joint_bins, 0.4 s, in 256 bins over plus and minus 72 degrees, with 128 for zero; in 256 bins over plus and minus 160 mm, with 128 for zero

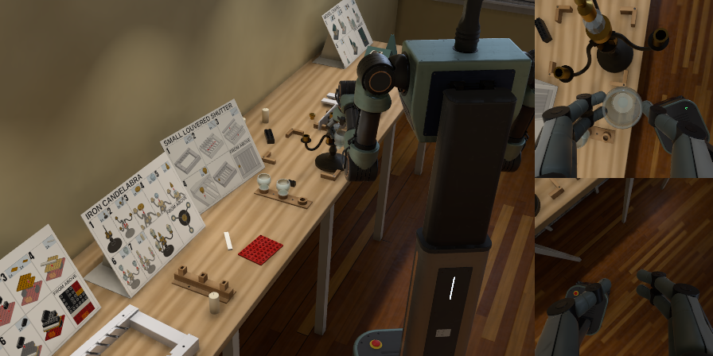R joints 3 -6 126 -5 -108 67, 464 -216 279, 35 2 -94, 32 -94 10, 35, tips 0 -26 146, 12 26 147, -12 25 146. L joints -1 3 119 3 -98 64, 467 247 221, 34 0 -94, -43 -89 -15, 46, tips 0 32 145, 12 -32 146, -12 -31 146. Torso joints 871. Base. Camera -1676 670 1424, 84 -6 -54, -7 -100 0

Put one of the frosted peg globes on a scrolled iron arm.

128 128 128 128 128 128 70 128 128 128 128 128 128 128 128 128 137 115 125 118 123 101 63 128 128 128 128 128 128 128 128 128 128 128 128 128
